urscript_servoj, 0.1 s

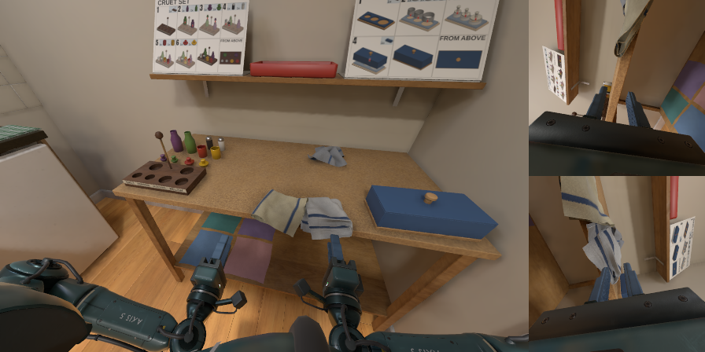R joints 46 37 -103 125 -51 -97 9, 419 -105 72, 100 0 0, 0 0 100, 25. L joints 34 51 -102 126 -65 -91 18, 384 185 36, 100 3 2, 2 0 -100, 35. Torso joints 300. Base. Head 12 35. Camera 115 17 484, 80 16 -58, 20 -98 0
servoj([0.8035, 0.6430, -1.7991, 2.1831, -0.8918, -1.6852, 0.1515]) # right
rq_move(197) # right
servoj([0.5992, 0.8971, -1.7743, 2.1915, -1.1262, -1.5952, 0.3118]) # left
rq_move(175) # left
set_torso([0.300])
set_base([0.000, 0.000, 0.0000])
set_head([0.2007, 0.6189])

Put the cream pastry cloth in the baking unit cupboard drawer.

servoj([0.8043, 0.6421, -1.7969, 2.1807, -0.8889, -1.6837, 0.1519]) # right
servoj([0.5998, 0.8976, -1.7742, 2.1909, -1.1250, -1.5935, 0.3124]) # left
set_base([-0.003, -0.002, -0.0207])
set_head([0.1985, 0.6199])
